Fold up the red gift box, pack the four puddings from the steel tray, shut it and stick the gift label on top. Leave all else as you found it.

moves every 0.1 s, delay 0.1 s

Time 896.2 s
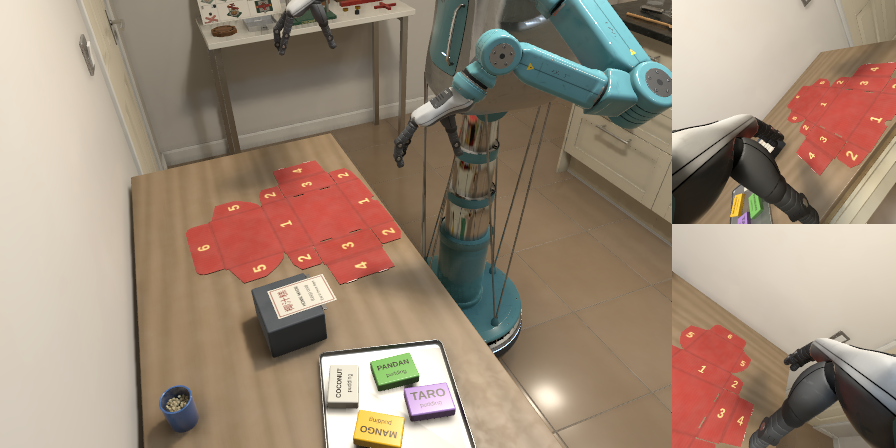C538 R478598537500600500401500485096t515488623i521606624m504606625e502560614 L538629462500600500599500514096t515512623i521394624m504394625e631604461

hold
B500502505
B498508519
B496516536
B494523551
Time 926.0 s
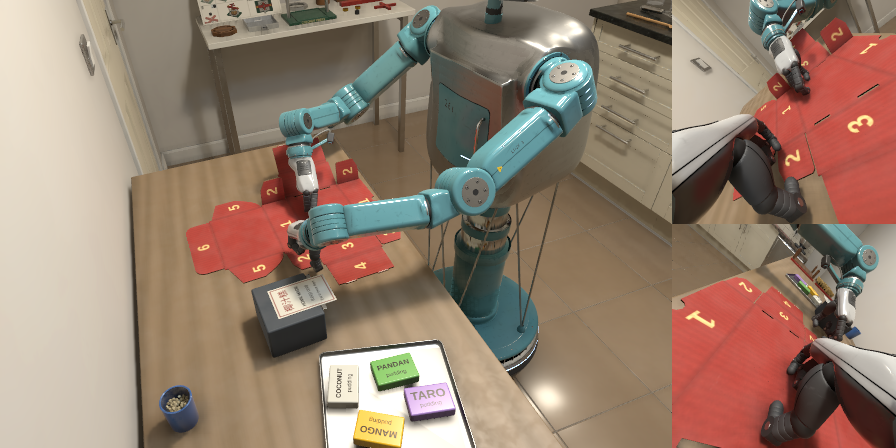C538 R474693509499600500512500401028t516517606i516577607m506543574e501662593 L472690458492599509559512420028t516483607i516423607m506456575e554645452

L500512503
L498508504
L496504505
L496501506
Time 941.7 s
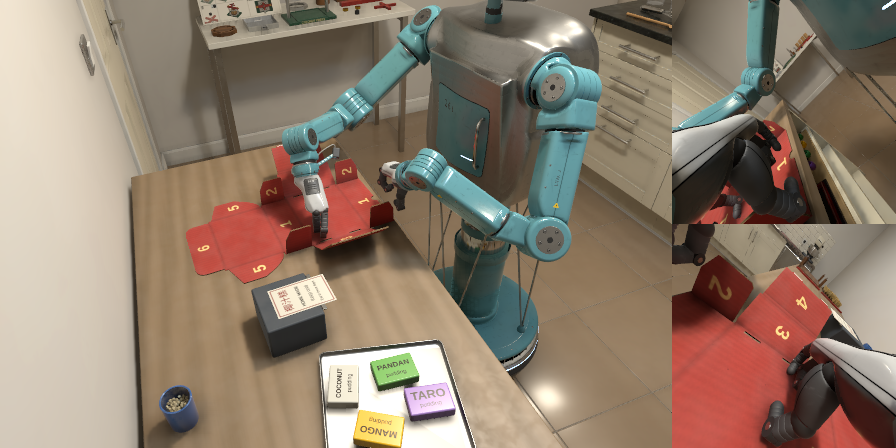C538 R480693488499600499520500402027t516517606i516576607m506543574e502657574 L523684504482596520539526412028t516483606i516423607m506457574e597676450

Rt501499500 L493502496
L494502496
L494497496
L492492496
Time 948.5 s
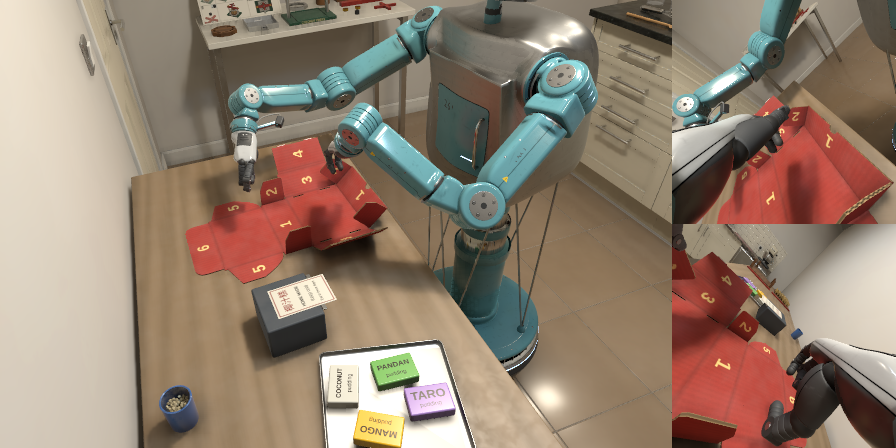C538 R438671503492596474504474403028t516517607i516577608m506543574e492644582 L495664497494600500541503409000t564404580i523420605m505416611e560653452

L492512510485500490500e478473507
R500507500 L493520510486500491500e482478509
R500519501 L494531508489500492500e487486509
R500529501 L496539505493500495500e495500509
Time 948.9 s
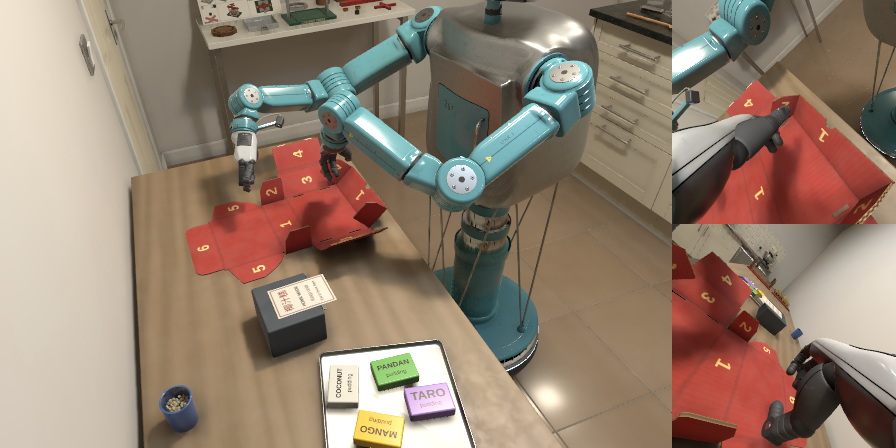C538 R438672503492596474504474403028t516517607i516577608m506543574e492645582 L493670500510596476539474412000t564405580i523420605m505416611e551642455

R499531501 L498542502497500498500e502512507
R499525501 L500536500
R500513500 L500523500
L500513500
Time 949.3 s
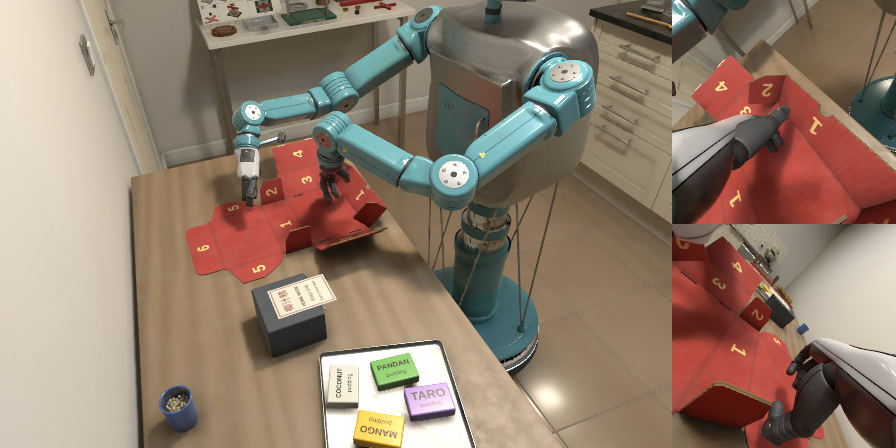C538 R437684503492596474504474403028t516517607i516577608m506543574e494648581 L492686501515594469538466414000t564405580i523420605m505416611e551644458

L500511500500500500500
R502500501 L500509500
R505500503
R507501504
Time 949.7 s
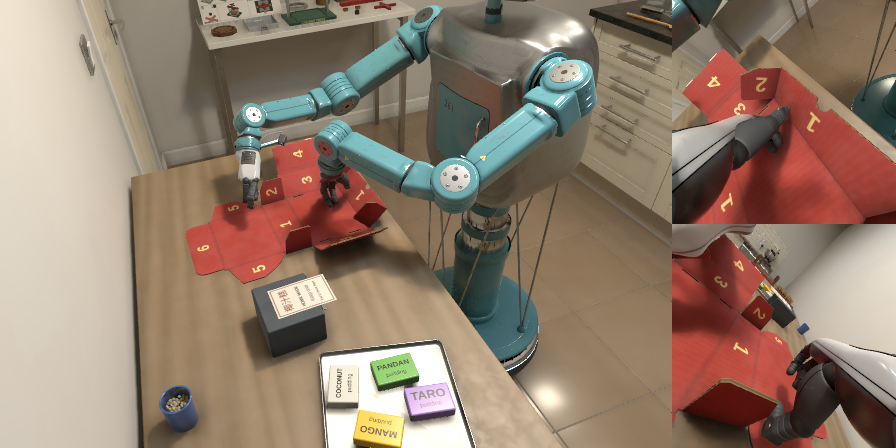C538 R438684503492596474504474404028t516517607i516577608m506543574e494648581 L492690502513594470538467414000t564405580i523420605m505418610e551646459

R508500504 Lm500497502
R508498504500498500500
R509493503500494499500t502499500 Lm499496503
R511489504500491499500
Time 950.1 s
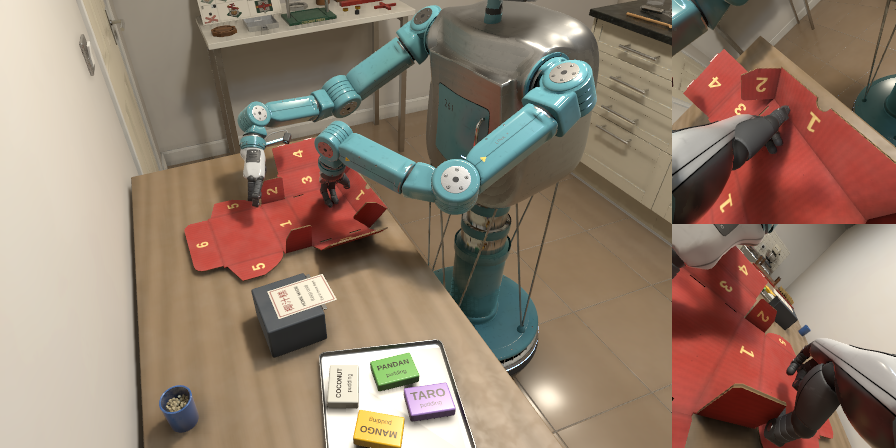C538 R441684505492596474505474404027t513518606i516577608m506543574e495652585 L491690502513595471538468413000t564405580i523420605m505418610e552647458

R514487505500491500500t504498500
R518487508500490500500t505498500 Lm499496503
R521488509500489499500t506498500 Lm499495503
R524489510500489499500
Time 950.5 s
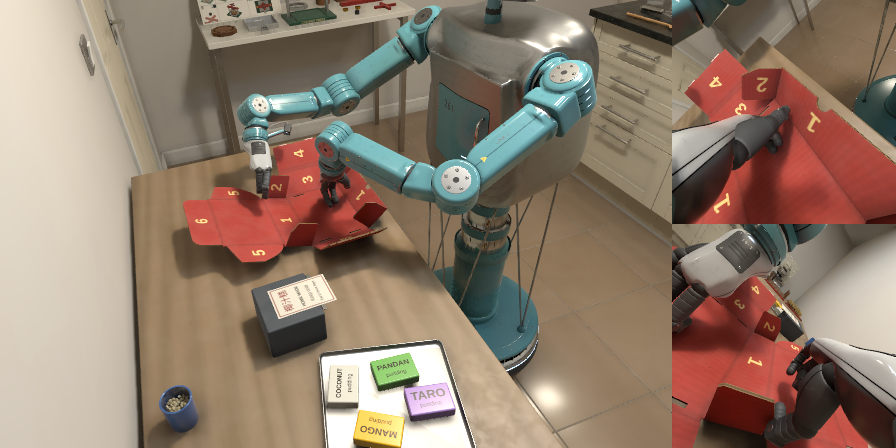C538 R447679507495596473518474405027t513518606i516577608m506543574e494651587 L492690502513595471538468413000t564405580i523420605m505418611e552647458

R526492511501489499500t506498500 Lm498496502
R526496512501491499500t506498500 Lm498496502
R525500511t506499500
R523504511500499499500t506499500
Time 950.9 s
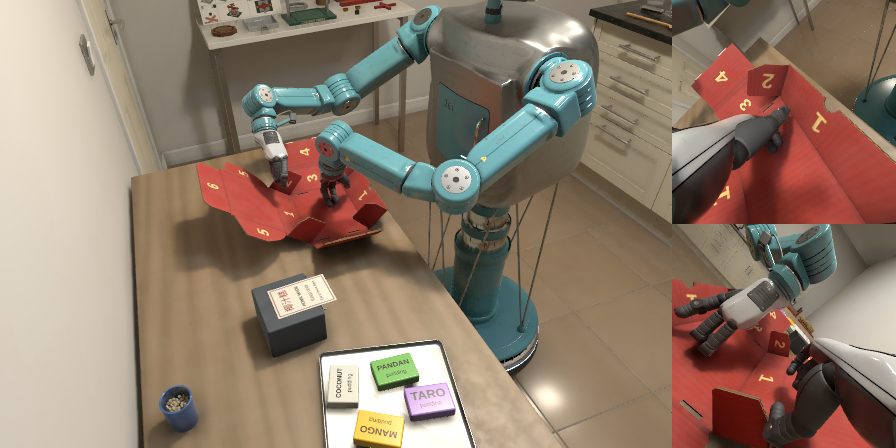C538 R457674510500596473533475409028t515517607i516577608m506543574e495653591 L492690502513595471538468413000t564405580i523420605m505417611e552647458

R521507510
R518511508t506499500 Lm499496502
R514513506
R510514505
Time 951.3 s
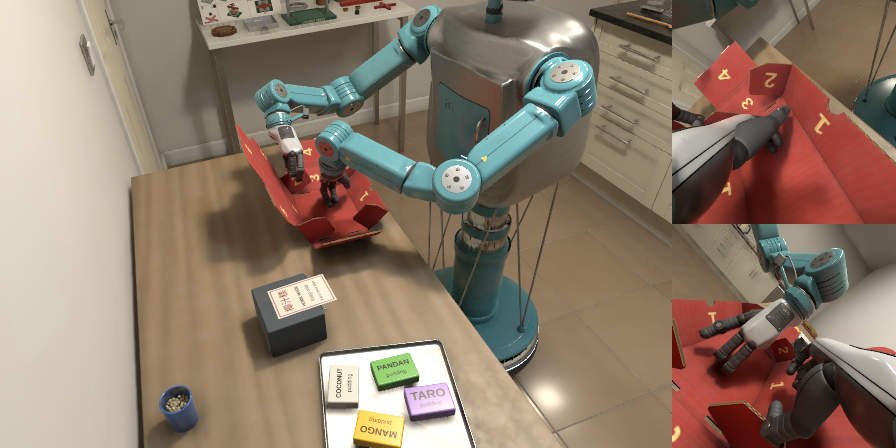C538 R466674514499596473534475409028t518517607i516577608m506543574e498658597 L492690502513595471538468413000t564405580i523420605m504416611e552647458

R506513504t501499500 Lm500496502
R503512502
hold
R499510500t498499500
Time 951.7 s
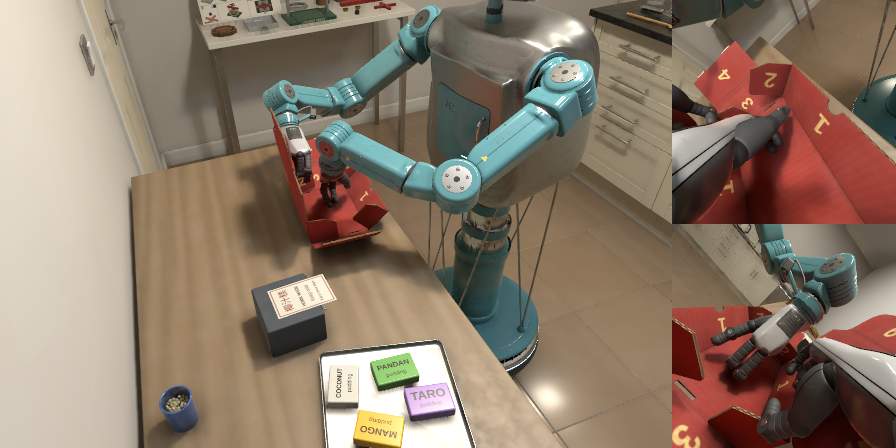C538 R469675515499597474533476409028t521517607i516577608m506543574e500660600 L492690502513595471538468413000t564405580i523420605m504416611e552647458

Lm500496502
Rt497499500 Lm501496502
Rt496499500 L500504498
Rt495499500 L502490497
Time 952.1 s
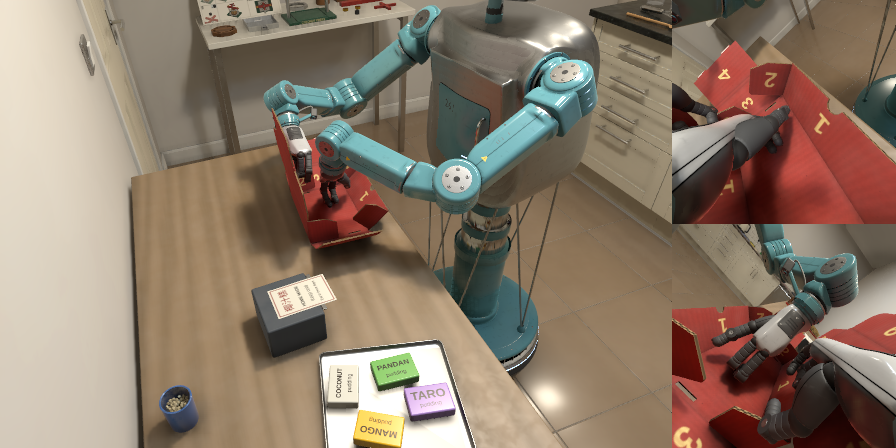C538 R470675515499597474533476409028t520517606i516577608m506543574e500660600 L492690502513595471539468413000t564405580i523420605m504416611e552647458

Rt495499500 L505474496
Rt495499500 L504461497m500501499
L504458497m500503498
Rt497498500 L504459497e494473489
